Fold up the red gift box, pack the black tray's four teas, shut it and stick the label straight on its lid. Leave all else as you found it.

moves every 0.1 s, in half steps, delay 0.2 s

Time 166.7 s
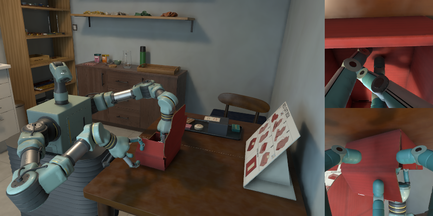C520 R478641477564564543478462590054t500465636i530517636m469517637e405624395 L510651518500600500599500511030t500466630i513488656m485492656e483595583

R519506537497500505500t500502497i498499497m502500496
R517514538493498507500t500502499i497498499m502499499 Lm499498500
R514522536492496512500t500504499i495497499m505498500 Lm498498500
R511530529489496516500t500503500
R507536519485498521500t500503498i495497497m504499499 Li511492502
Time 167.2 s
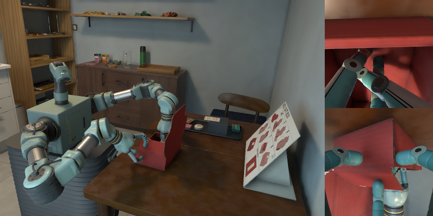C520 R482641486562566542479463590049t500468634i529517634m472515633e415622400 L510651518500600500599500511029t500466630i512488655m487492655e483595583

R504540510482504525500i496498498 Lm499499500
R499538504482510527500m503500499 Lm500500501
R498530502485510521500
R498516500490508514500m502499500 Li512492502m499500501
R500508500t500505499i495497498m507495497 Lm499501500
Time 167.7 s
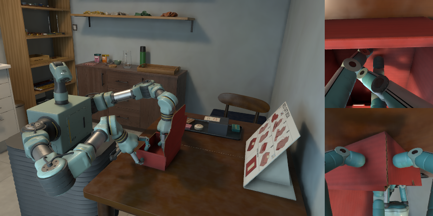C520 R482648488552578535485468594042t500471632i524515632m474515633e423618405 L510651518500600500599500511029t500466630i512488655m487492655e483595583

Ri495496498 Lm496499500
Rt500506498i495496498m507494496 Li511493502
Rt500506498i494495497m506495496 Li511492502m495499500
Rt500505498i496496498m503496498 Lm495499501
Rt500503499i498497499m500498500 Li512491503m496500501
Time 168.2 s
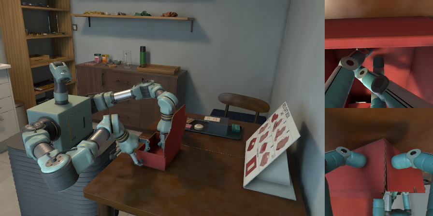C520 R482649488550581531488471595038t500472632i523515632m477513632e425615407 L510651518500600500599500511029t500466630i513488655m487492655e483595583

Rt500502500i500497500m499499501 Li513491503m497501500
R502502502498502502500t500503499i499496499m500499500 Lm496501501
R500510502494508511500t500505498i496495498m503497498 Li511492503
R501518504487516520500t500507497i492494496m506495496 Li510493502m495500501
R499522504485520529500t500509496i489492494m509493494 Lm496500501
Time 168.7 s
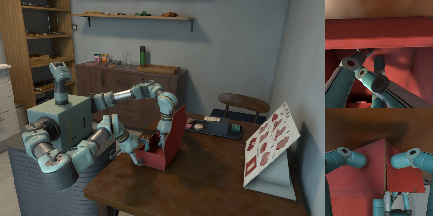C520 R482649488550581531489471595037t500473632i523514632m478512632e425615407 L510651518500600500599500511029t500466630i512488655m486492655e483595583

R499524506483520531500m509493495 Li511492502m495500501
R499522504485520531500t500509497i490492496m509494496 Li509492502m496500501
R498524502487516529500t500509497 Li509493503
R496520501488514524500t500509497m508493496 Lm495500501
R494518499490512522500t500509496i492494497m508492495 Li509493503m495499501
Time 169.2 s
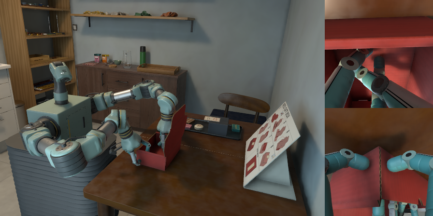C520 R480652488537591517505479598026t500477630i517510628m482510629e431607414 L509651518500600500599500511029t500466630i512488655m486493655e483595583

R491512495493514519500i492494496m508491494 Li511491503m495499501
R487508494495518517500 Li512491502
R484502491494520515500t500508496i493495497m508490494 Li510493502
R484500489496520513500t500510496i491494496m511488492 Li513491502m495500501
R488498490t500511496i490494496m514486490
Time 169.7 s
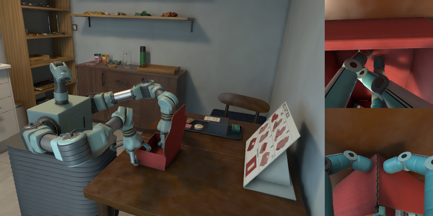C520 R479654488527596510515486598019t500481629i514508628m484510629e434601419 L510651518500600500599500511029t500466630i511488655m485492655e483595583

Rt500510496i489495495m516484487
R495500493498504502500m516484485 Li513492503m495500501
Rm515483484
R497500494i491497495 Li513493503
Ri491498495 Lm494501501
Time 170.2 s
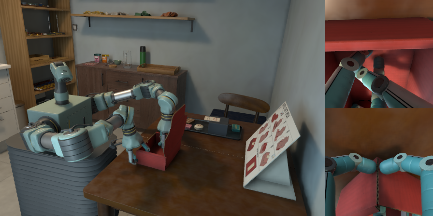C520 R477654487522597506524488597012t500487629i510505628m486510631e434598420 L510651518500600499599500511030t500466630i512487655m485492655e483595584

Ri491499496m515483483
Rm515482483 Li515493503
Ri491500496m515482482
hold
Rt500507495i491501496 L500524502i516493502
R498500498m515481481 L500494502500496500500
R500500500 L500464500500492500500
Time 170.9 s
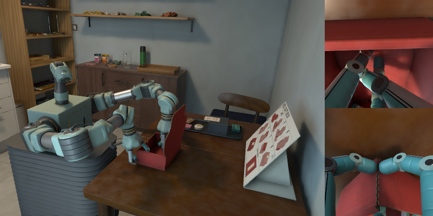C520 R477654487522597506524489597011t500488629i510504628m486510631e434597421 L510651518500600499599500511029t500466630i511488655m485492655e483595583

Ri491502497 L499452494498478502500i516493502
R498500502 L496446487496466503500i507496501m499500501
R496500503i494501498 L491456481497458505500i498500500m503500500
Rm516484480 L492466479495454505500m505500499
L494470479495452505500i495501499
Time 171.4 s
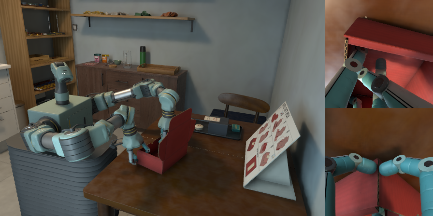C520 R477654487522597505524489596009t500487628i507506628m485507631e434597421 L510646517499600499598502519039t500466630i522484657m480492656e482592582

L496472478495452505500i496501499m502499499
Ri496500499m516484480 L495474481495452505500m500499500
L494474479495452505500i496502499
L494474479495452505500
L494474479495452505500
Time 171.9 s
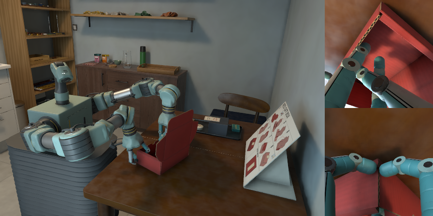C520 R477654487522597506524489596009t500487628i506507628m485506631e434597421 L509640513496600495587506549032t500466630i515486656m485492655e482590579

Rt500507497i499499499m517485479 L497474480495452505500
L495474481495452505500
L495474481495452505500
L491472473495456505500
Ri500498500 L480470445497468505500
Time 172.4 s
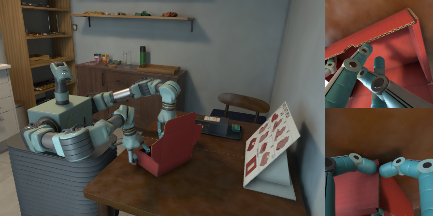C520 R477654487522597506524489596009t500487628i505507628m484505631e434597421 L508635509495599490566511574030t500466630i512487655m484492656e481589577

L467470416
L455472394
Rt499506498i501499500m519488479 L452478388
Rt499506498m519489480 L456494400
L466510419
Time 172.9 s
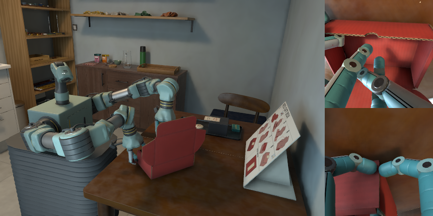C520 R477654487521598505524489596009t500488628i505506628m483503631e434597421 L505630497494599487550514586030t500466630i512487655m484492656e479587567

L477514449
Rt499502500i504501502m515494486
Rt499502500
Rt499503500i495495493m519494484
Rt500499502i497497495m515496489
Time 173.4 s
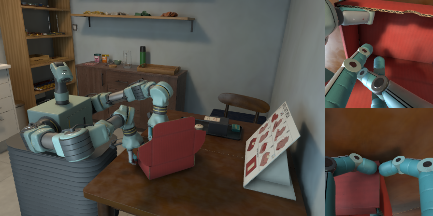C520 R477654487521597506525489596009t500488628i506506628m483503630e434597421 L498631482495599488550514586030t500466630i512487655m484492656e475588553

Rt500497504i500499499m512498493
Rt500497503i502501501m512497492
Rt500501501i499500499m513497491
Rt499504497i496498496m512495490
Ri495498496m511495491 L499498504
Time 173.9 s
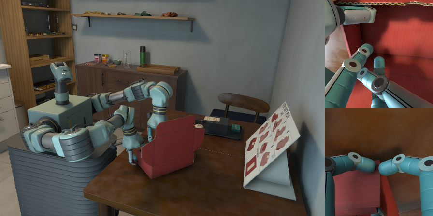C520 R477654487522597506525489596010t500486630i508504627m485504630e434597421 L498631482495599487550514586030t500466630i512487655m484492656e475588553

Rt499508497i491496495m512492491
hold
Rm511492492
Rt500509496i490496493m512491490
Rt500510494i488495491m514490488
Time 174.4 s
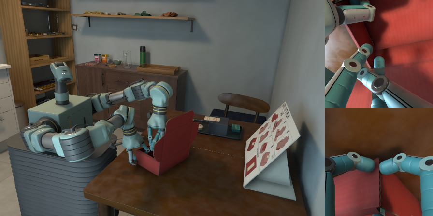C520 R477654487522597505524489596010t500485631i509504628m488506630e434597421 L498631482495599487550514586030t500466630i512487655m484492656e475588553

Rt500512492i486494488m516489485
R498500502500498500500i486493488
R498498500500496500500m516489486
R498498500502492500500i485493487
R498498500502486500500
R498498498502480500500t500510494i488495490m513490488
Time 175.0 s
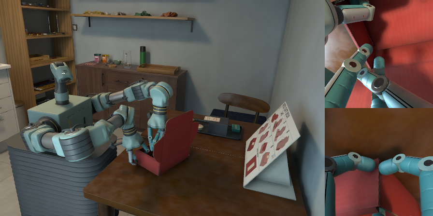C520 R477654487522597505524489597009t500486632i508504628m488506630e434597421 L498631482495599487550514586030t500466630i512487655m484492656e475588553

R498498498500474500500t500508496i491496493m510491492
R498498500500470500500i490496492m511491491
R500500500500468500500t500510494i489495490m513490489
R500500502500470500500i488495489m513489489
R502500502500472500500t500511493i487494488m514489488
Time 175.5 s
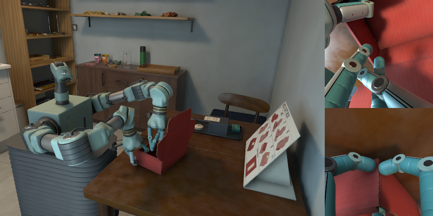C520 R477654487521597509511489599008t500486632i508504628m488506630e434599419 L498631482495599487550514586030t500466630i512487655m484492656e475588553

R502500502500478500500t500512492i486493486m515488486
R502500502500482500500
Rm515488487
hold
hold
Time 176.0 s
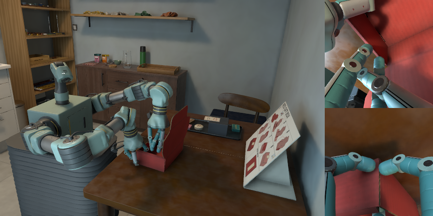C520 R477654487519598512493489599008t500486632i508505628m488506630e434602418 L498631482495599487550514586030t500466630i512487655m484492656e475588553

hold
L498506498500506500500
L497514496500510498500
Rm514488488 L497520496500510498500
L498522498
Ri485493485 L498518500
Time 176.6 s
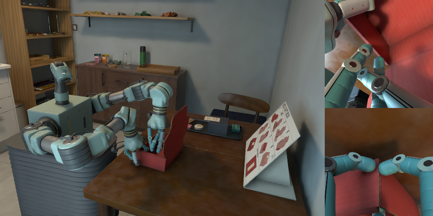C520 R477654487518598512491489599008t500486632i508505628m488506630e434603418 L498632481494599487551514585030t500466630i512487655m484492656e475588553

L498514502
Li501500500
Lm501500500
hold
hold
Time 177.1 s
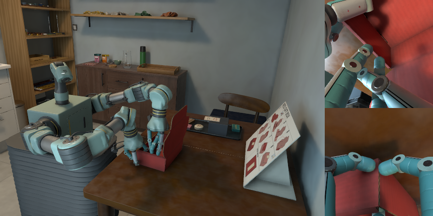C520 R477654487518598512491489599008t500486632i507504628m488506631e434603418 L498634481495599487554514583030t500466630i512488655m484492656e476590553

Lm502500500
Ri486493485m514488488 L500514502i502500500
L500518502m500499500
L500526500
L500530500i501502500
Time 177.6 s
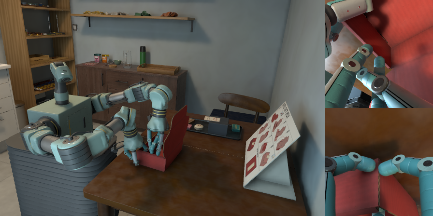C520 R477654487518598512491489599008t500486632i507504627m488506631e434603418 L498634481495599487554514583030t500466630i512487655m484492656e476590553

L500536500i502501501m499498500
L500540500m500499499
L500540500i502501501m501499499
Lm502499499
L502540500
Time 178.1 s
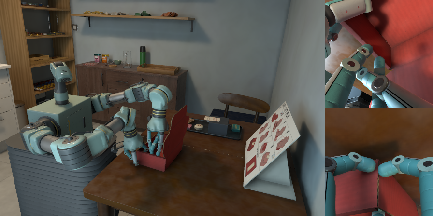C520 R477654487518598512491489599008t500486631i506504626m487506632e434603418 L498635481495599486554515583030t500466630i512488655m484492656e477591554

Ri488494488m515488485 Li504501501m507501498
Li505501501
Lm508501498
Lm503500500
L504534497504500497500i506502501m499501501
